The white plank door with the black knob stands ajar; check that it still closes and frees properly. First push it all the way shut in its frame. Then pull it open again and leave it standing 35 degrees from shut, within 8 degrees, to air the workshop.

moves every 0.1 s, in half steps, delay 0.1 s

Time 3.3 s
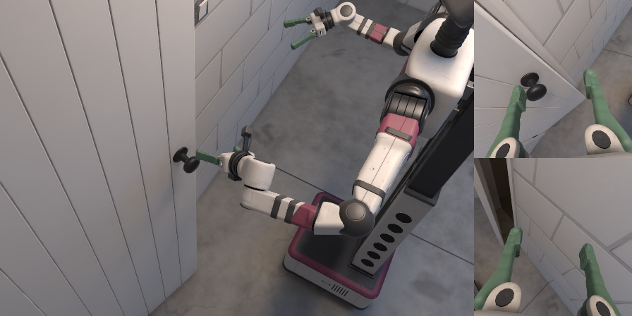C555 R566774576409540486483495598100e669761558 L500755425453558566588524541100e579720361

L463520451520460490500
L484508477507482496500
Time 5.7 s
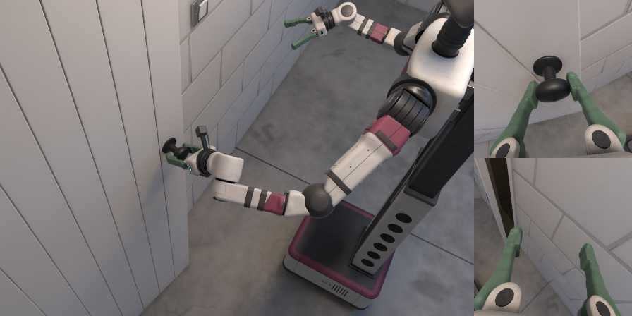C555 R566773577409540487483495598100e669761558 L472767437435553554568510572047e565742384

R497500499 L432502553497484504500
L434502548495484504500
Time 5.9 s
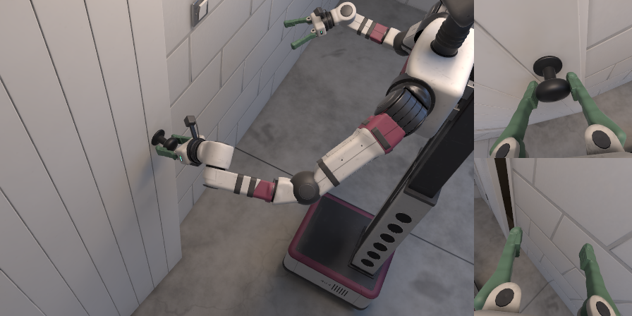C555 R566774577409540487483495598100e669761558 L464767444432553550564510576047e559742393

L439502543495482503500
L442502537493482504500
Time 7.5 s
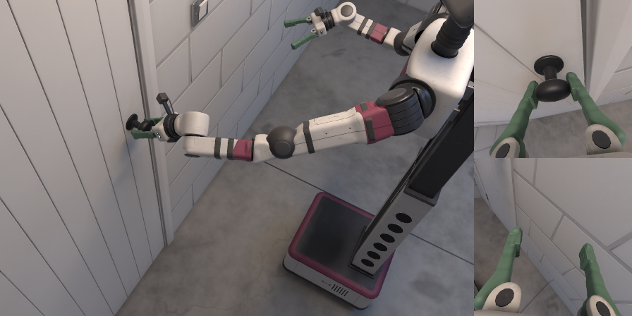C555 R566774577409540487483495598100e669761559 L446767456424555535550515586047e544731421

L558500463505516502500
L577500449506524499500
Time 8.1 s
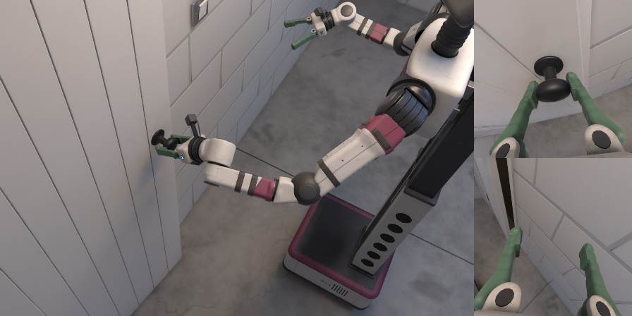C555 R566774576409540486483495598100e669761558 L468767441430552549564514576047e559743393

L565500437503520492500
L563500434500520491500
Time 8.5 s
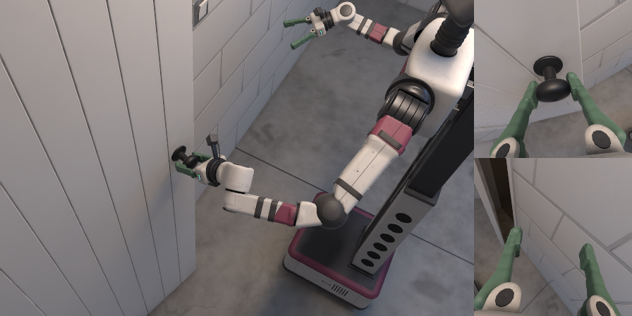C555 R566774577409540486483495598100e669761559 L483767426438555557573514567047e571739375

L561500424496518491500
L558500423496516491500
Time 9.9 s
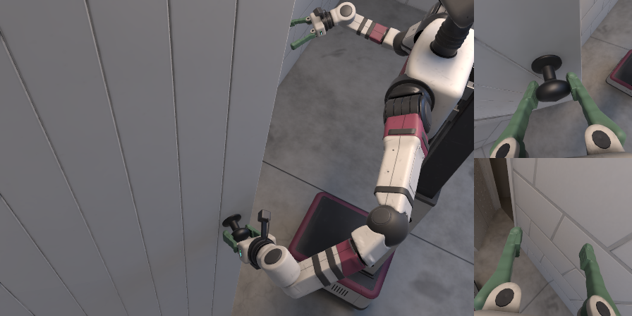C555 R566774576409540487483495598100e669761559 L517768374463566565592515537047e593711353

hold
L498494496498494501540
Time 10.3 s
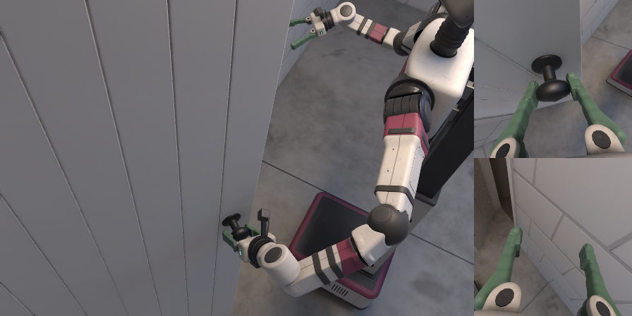C555 R566774577409540487483495598100e669761559 L517768374462566565591515537047e593711353

L498494492500496500540
L503496492500496500540
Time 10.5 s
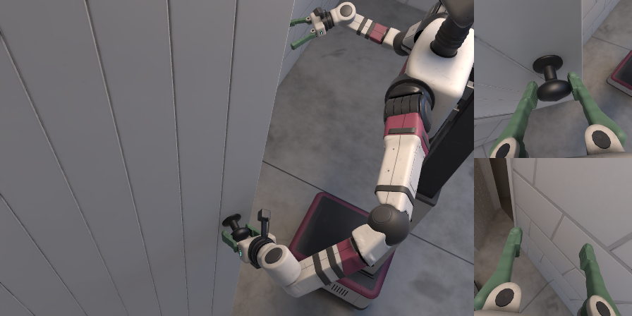C555 R566774577409540486483495598100e669761559 L516767374462566565591515538054e593710353

L504498489500498500540
L509492478500500500534
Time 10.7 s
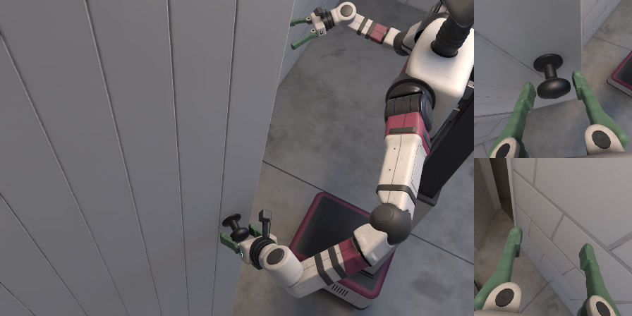C555 R566774577409540486483495598100e669761558 L517767373461566564591515539070e593710353

L517486463
L526480447
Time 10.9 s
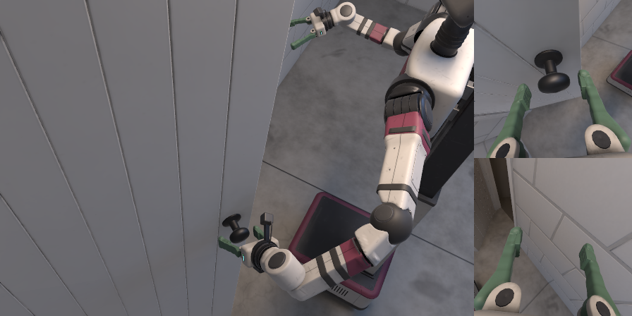C555 R566774577409540486483495598100e669761558 L518766370461566564591515539087e593708353

L532474433
L534470428501496502500
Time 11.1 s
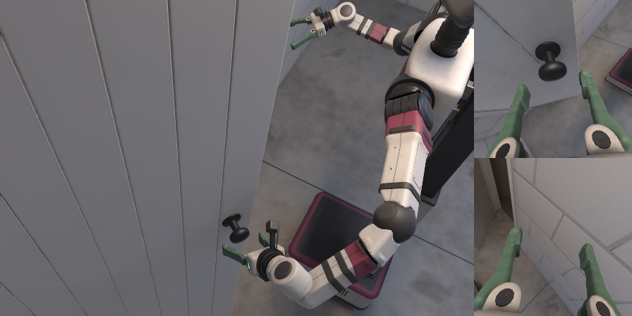C555 R566774577409540486483495598100e669761558 L521763363461566564591515539088e594706352

L533472431502494504500
L527476445499494503500
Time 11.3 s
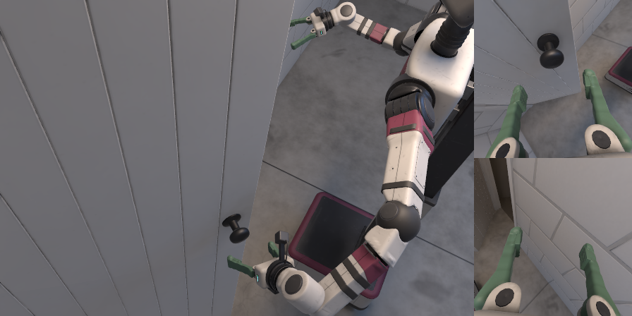C555 R566774577409540486483495598100e669761559 L525760355459565564590516541100e595705352

L520482459499496503500
L510490480
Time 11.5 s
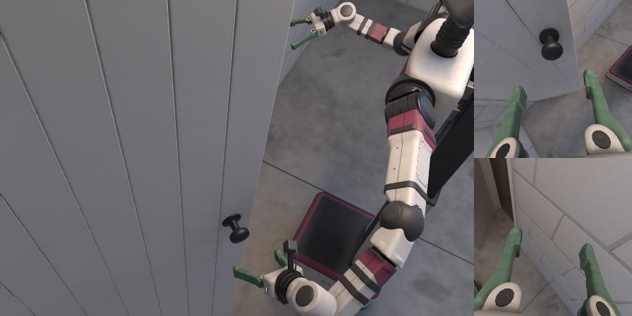C555 R566774576409540486483495598100e669761559 L528757349457565562589517543100e597704351

L502498495
hold
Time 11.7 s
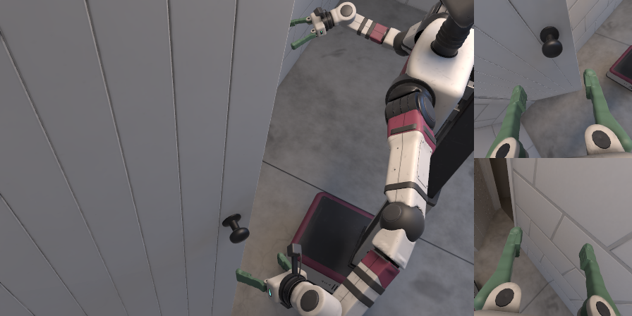C555 R566774577409540486483495598100e669761559 L529756347457565563589518543100e597705351

hold
hold
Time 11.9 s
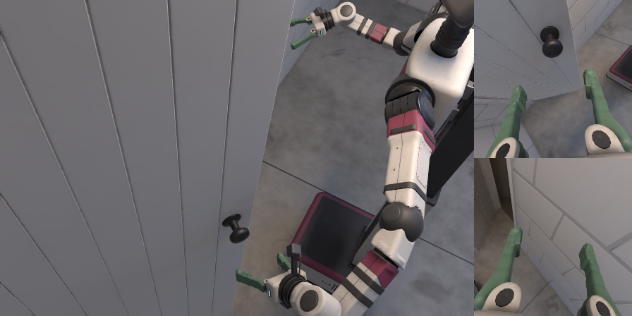C555 R566774577409540487483495598100e669761559 L529757347457565563589518543100e597705351

hold
hold
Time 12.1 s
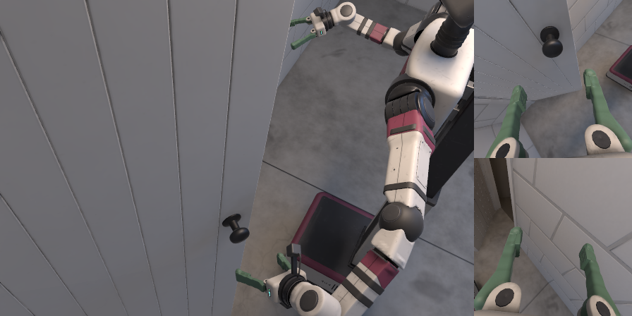C555 R566774577409540487483495598100e669761559 L529757347457565563589518543100e597705351

hold
hold
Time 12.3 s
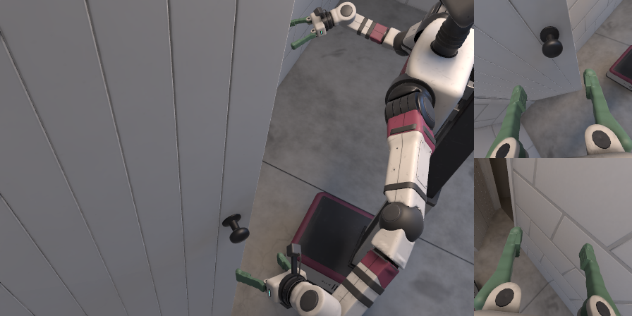C555 R566774577409540487483495598100e669761559 L529757347457565563589518543100e597705351

hold
hold
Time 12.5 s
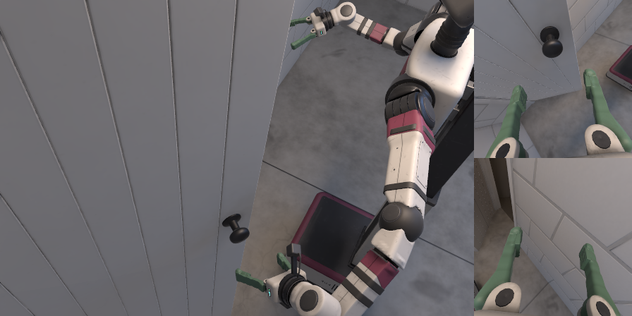C555 R566774577409540487483495598100e669761559 L529757347457565563589518543100e597705351

hold
hold
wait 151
done
